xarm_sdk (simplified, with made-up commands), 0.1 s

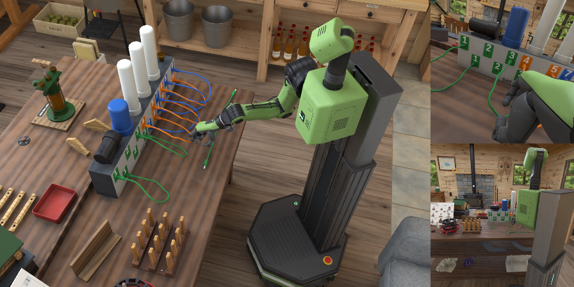R 459 -249 903, 34 18 -92, 80 -57 18, 10, tips 18 30 106, 17 65 108, 6 44 74, -10 40 66. Base. Camera 801 911 2345, -22 -61 -76, -94 34 0
arm.set_servo_cartesian([458.8, -249.4, 902.8, 168.7, -19.7, 58.7])
arm.set_gripper_position(85)
arm.move_thumb(17.5, 29.6, 106.4)
arm.move_index(17.4, 64.7, 108.2)
arm.move_middle(6.4, 43.7, 74.0)
arm.move_ring(-9.8, 40.1, 65.7)
base.move(0.0, 0.0, 0.0)

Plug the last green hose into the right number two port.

arm.set_servo_cartesian([431.7, -250.5, 869.2, 170.3, -14.3, 62.7])
arm.set_gripper_position(89)
arm.move_thumb(17.1, 29.3, 106.8)
arm.move_index(17.2, 64.3, 108.3)
arm.move_middle(6.4, 43.9, 73.4)
arm.move_ring(-9.8, 40.1, 65.8)
